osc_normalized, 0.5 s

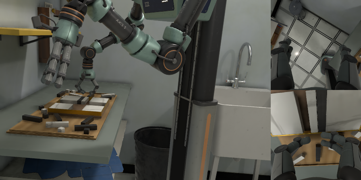R 261 -485 57, 0 0 -100, 87 -49 0, 24, tips 0 -22 130, 12 20 131, -12 20 131. L 545 243 289, 36 16 -92, 3 -99 -16, 126, tips 0 75 145, 12 -74 147, -12 -74 147. Base. Camera 614 866 410, -43 -88 -22, -90 42 6

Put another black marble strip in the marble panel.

[-0.254, -0.499, -0.073, 0.005, 0.002, -0.068, 0.61, 0.000, 0.000, 0.000, 0.000, 0.000, 0.000, 0.000, 0.000, 0.000, -0.001, -0.002, 0.001, 0.000, 0.000, 0.000, -1.00, 0.000, 0.000, 0.000, 0.000, 0.000, 0.000, 0.000, 0.000, 0.000, 0.000, 0.000, 0.000]
